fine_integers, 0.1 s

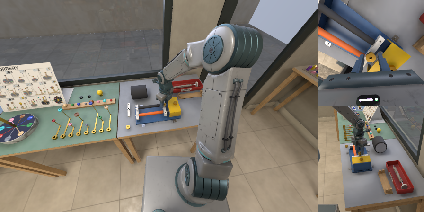R 490 129 96, 0 0 -100, 77 -64 0, 37. Base. Camera -1 152 695, 62 1 -79, 2 -100 0
48977,12916,9576,-28431,-13354,-2,3744,0,0,0

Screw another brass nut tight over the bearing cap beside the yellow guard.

48968,12908,9554,-24094,-20153,1,3744,0,0,-6
